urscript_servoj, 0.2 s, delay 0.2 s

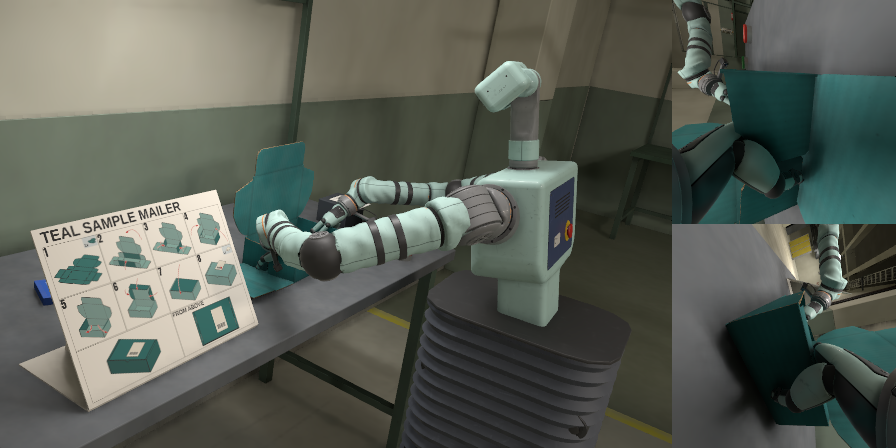R joints 63 42 -52 84 97 -46 -48, 606 -50 810, 46 17 -87, -3 98 18, 5, tips 11 34 103, 18 51 104, 3 51 102. L joints 58 58 -54 89 102 -40 -71, 613 184 794, 63 -3 -78, 9 99 4, 0, tips 14 -22 103, 17 -33 102, 4 -32 101. Torso joints 179. Base. Camera -280 1414 1441, 47 -82 -32, -84 -53 14
servoj([1.0937, 0.7252, -0.9000, 1.4677, 1.6858, -0.8082, -0.8421]) # right
rq_move(240) # right
set_thumb([0.011, 0.034, 0.103]) # right
set_index([0.018, 0.051, 0.104]) # right
set_middle([0.003, 0.051, 0.102]) # right
servoj([1.0119, 1.0180, -0.9512, 1.5495, 1.7822, -0.6992, -1.2399]) # left
rq_move(255) # left
set_thumb([0.014, -0.022, 0.103]) # left
set_index([0.017, -0.033, 0.102]) # left
set_middle([0.004, -0.032, 0.101]) # left
set_torso([0.179])
set_base([0.000, 0.000, 0.0000])

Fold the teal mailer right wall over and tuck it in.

servoj([1.0670, 0.7023, -0.9006, 1.4488, 1.6394, -0.7661, -0.8847]) # right
rq_move(255) # right
set_thumb([0.014, 0.047, 0.098]) # right
set_index([0.017, 0.046, 0.103]) # right
set_middle([0.003, 0.050, 0.103]) # right
servoj([0.9811, 1.0010, -0.9355, 1.5317, 1.7835, -0.6661, -1.3084]) # left
set_thumb([0.015, -0.044, 0.096]) # left
set_index([0.015, -0.022, 0.095]) # left
set_middle([0.005, -0.029, 0.100]) # left
set_torso([0.178])
set_base([0.000, 0.000, -0.0001])
